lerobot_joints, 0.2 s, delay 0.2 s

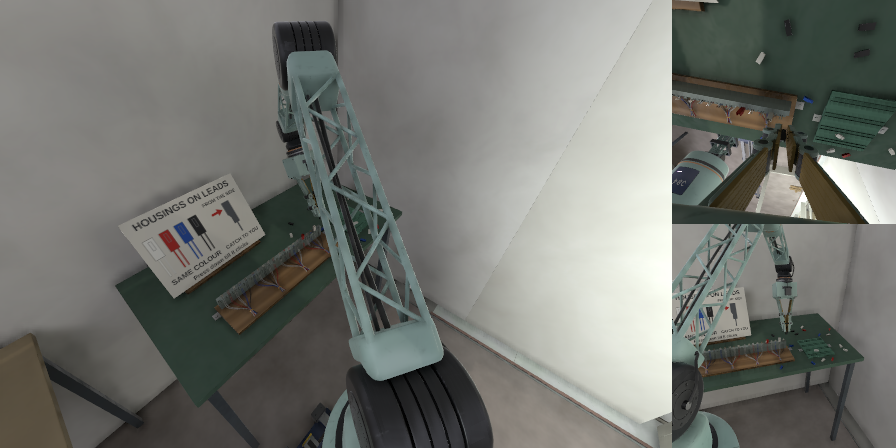R joints 33 57 76 -11 73 -29, 670 -488 140, -45 8 -89, 0 -100 -9, 10. Torso joints 181. Camera 35 145 820, 49 -58 -65, -76 -64 0
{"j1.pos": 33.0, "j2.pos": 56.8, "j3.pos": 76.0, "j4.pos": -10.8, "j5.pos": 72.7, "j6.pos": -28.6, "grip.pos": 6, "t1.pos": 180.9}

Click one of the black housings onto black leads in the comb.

{"j1.pos": 28.7, "j2.pos": 63.1, "j3.pos": 68.0, "j4.pos": -17.6, "j5.pos": 84.8, "j6.pos": -21.6, "grip.pos": 0, "t1.pos": 181.0}
